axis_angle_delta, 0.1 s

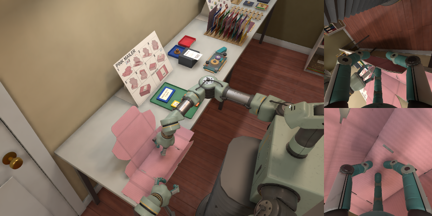R 533 -54 19, 17 -2 -98, -98 10 -17, 29, tips 0 -23 147, 20 12 146, -19 11 146. L 421 143 51, -6 -72 -69, 6 69 -72, 44, tips 0 30 147, 26 -15 147, -26 -15 147. Base. Camera 270 568 1105, 26 -61 -75, -92 -39 0

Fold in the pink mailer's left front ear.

right position: -0.2 -0.1 -1.7; rotation: -0.28 0.88 0.39 0.1; gripper: 4.7; thumb: 0.0 0.0 0.0; index: 0.8 0.6 0.5; middle: -1.2 1.2 0.5
left position: 1.0 0.4 0.3; rotation: -0.06 0.07 -1.00 0.8; gripper: 4.5; thumb: 0.0 0.0 0.0; index: 0.1 0.0 0.0; middle: 0.0 0.0 0.0
base: 0.0 0.0 0.0
